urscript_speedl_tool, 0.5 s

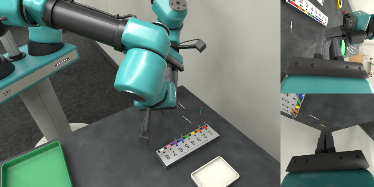R 41 369 384, 29 84 45, -96 22 20, 2. L 60 335 443, -6 50 -86, -63 -69 -35, 17. Camera 467, -4 64 77, 100 6 0

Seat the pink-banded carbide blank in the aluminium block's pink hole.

speedl(in_tool([0.000, 0.000, 0.000, 0.00, 0.00, 0.00]), a=5) # right
rq_move(255) # right
speedl(in_tool([0.002, 0.000, 0.046, 0.00, 0.00, 0.00]), a=5) # left
rq_move(209) # left
